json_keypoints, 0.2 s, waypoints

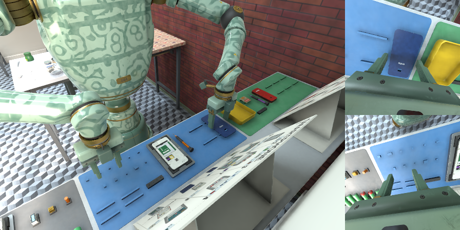R 420 -196 71, 1 0 -100, 1 100 0, 50. L 439 246 29, 0 0 -100, -1 100 0, 76. Base. Camera 793 -236 542, -62 45 -64, 59 80 -1
{"right": {"points": [418.7, -195.0, 190.8, 419.6, -230.7, 70.9, 420.0, -160.3, 70.7]}, "left": {"points": [438.5, 245.8, 149.1, 438.3, 294.2, 29.3, 439.5, 198.1, 29.0]}, "base": [0.0, 0.0, 0.000]}

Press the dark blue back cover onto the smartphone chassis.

{"right": {"points": [418.6, -194.9, 190.7, 419.5, -230.6, 70.9, 420.0, -160.2, 70.6]}, "left": {"points": [438.3, 247.1, 143.6, 438.1, 295.5, 23.8, 439.3, 199.4, 23.5]}, "base": [0.2, 0.0, 0.000]}
